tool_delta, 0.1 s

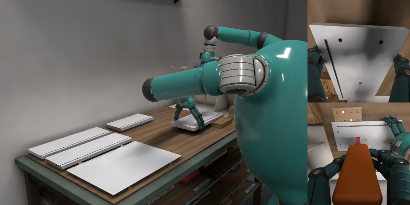R 259 232 1413, -8 99 7, -64 0 -77, 35, tips 0 -27 145, 12 26 146, -12 26 146. L 162 432 1328, 12 98 14, -75 0 66, 126, tips 0 77 144, 12 -78 144, -12 -77 145. Base. Camera 480, -1 24 97, 100 3 0

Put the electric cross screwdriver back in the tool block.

R534462496500500500485t500532487i500473490m500472489 L504503499500500500497t500486504i500510504m500511504 B500500500
